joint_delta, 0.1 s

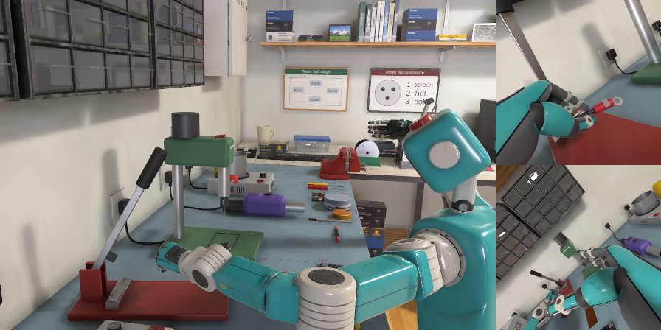R joints 90 47 -15 108 -78 66 -75, 316 -93 341, -12 99 11, 98 13 -11, 63, tips 10 -8 81, 14 69 82, 3 70 83, -8 70 80, -19 69 68. L joints 79 99 -73 86 113 -13 5, 393 448 85, 67 -15 -72, -70 -45 -56, 3, tips 10 -19 82, 11 -35 82, 4 -29 44, -6 -27 40, -14 -27 36. Torso joints 232. Camera -302 754 455, 80 -56 -22, -57 -82 1

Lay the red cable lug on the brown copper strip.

L596501430508701420269497t500493499i501505498m500500500r500500499l500500499
